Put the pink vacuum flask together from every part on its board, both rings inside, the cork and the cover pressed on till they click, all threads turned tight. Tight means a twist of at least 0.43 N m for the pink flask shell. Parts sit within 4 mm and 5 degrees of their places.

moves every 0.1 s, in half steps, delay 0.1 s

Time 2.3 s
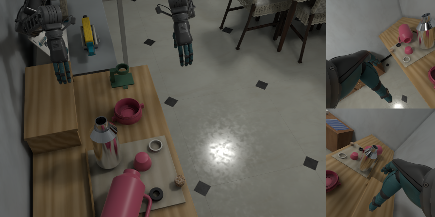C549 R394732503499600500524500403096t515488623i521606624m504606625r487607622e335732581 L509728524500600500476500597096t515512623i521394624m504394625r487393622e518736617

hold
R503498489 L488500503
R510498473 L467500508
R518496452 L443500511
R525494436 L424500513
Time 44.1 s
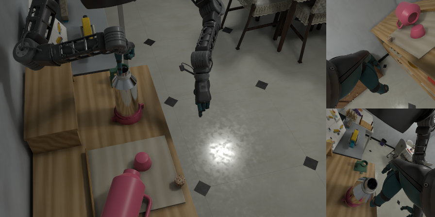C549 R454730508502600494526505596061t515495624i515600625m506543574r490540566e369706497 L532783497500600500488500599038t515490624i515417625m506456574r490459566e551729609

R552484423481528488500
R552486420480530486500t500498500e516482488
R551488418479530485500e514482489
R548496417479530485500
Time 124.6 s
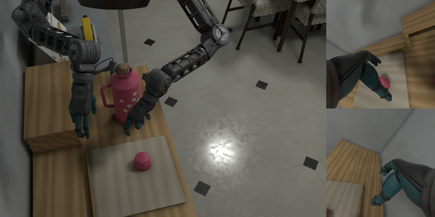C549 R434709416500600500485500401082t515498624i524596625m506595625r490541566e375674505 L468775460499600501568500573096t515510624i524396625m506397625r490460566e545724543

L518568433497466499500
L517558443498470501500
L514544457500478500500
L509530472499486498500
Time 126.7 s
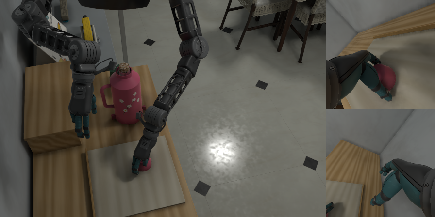C549 R434709416500600500485500401082t515498624i524596625m506595625r490541566e375674505 L470807444500600500545500589096t515510624i524396625m506397625r490460566e526732539

L500502500t500492500i500506500m500506500
Lt500486500i500512500m500512500
Lt500486500i500512500m500512500
Lt500487500i500511500m500512500
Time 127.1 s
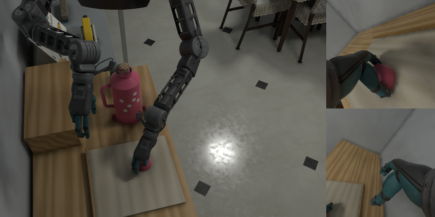C549 R434709416500600500485500401082t515498624i524596625m506595625r490541566e375674505 L470807444500600500545500589076t515498624i524407625m506407625r490460566e526732539

Lt500498500i500501500m500503500
Lt500493501i500501500r500500499
Lt500486501i500503501m500503500r500500497
Lt501478499i499508500m500508499
L500498500i499509500r500500497
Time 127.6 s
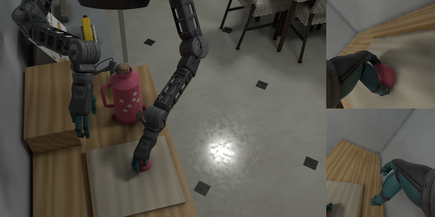C549 R434709416500600500485500401082t515498624i524596625m506595625r490541566e375674505 L470807444500600500545500589070t515494625i524410626m506409625r490460564e526732539

L500486500t501480498i499511500m500511499r500500497
L500470500i499512500m500512499
L502458499r500500497e520488498
L502452499t500480499m500511499r500499497e521488497
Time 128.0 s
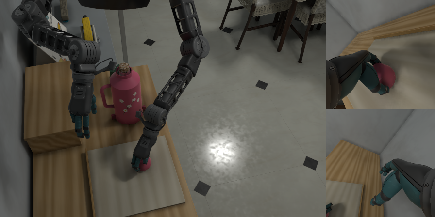C549 R434709416500600500485500401082t515498624i524596625m506595625r490541566e375674505 L470803444500600500545500589068t516494624i524411625m506410625r490460561e528731539

L499456498e517490497
L498468501
L500484500i500510500r500499498
hold
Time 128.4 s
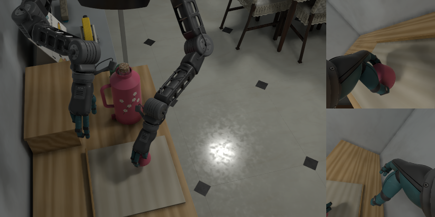C549 R434709416500600500485500401082t515498624i524596625m506595625r490541566e375674505 L470795444500600500545500589068t515494625i524411625m506410625r490459558e531730539

hold
Lt501479498i499510500r500499499
L499496503
L496484512500506500500
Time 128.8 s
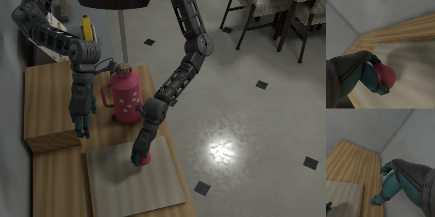C549 R434709416500600500485500401082t515498624i524596625m506595625r490541566e375674505 L470795444500600500545500589068t515494624i524411626m506410625r490457556e531730539

L494470525499514498500
L490452538499524498500
L487438552502530499500
L484426559503534501500
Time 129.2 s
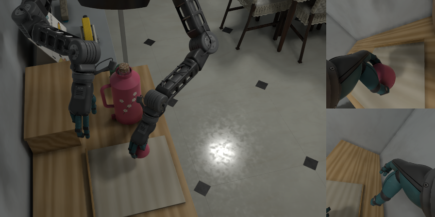C549 R434709416500600500485500401082t515498624i524596625m506595625r490541566e375674505 L468785452501600500559500581068t515494624i524411625m506410625r490457556e538727541

L482420564501538502500
L482418567500538500500
L482418567502538499500
L481416565503540501500
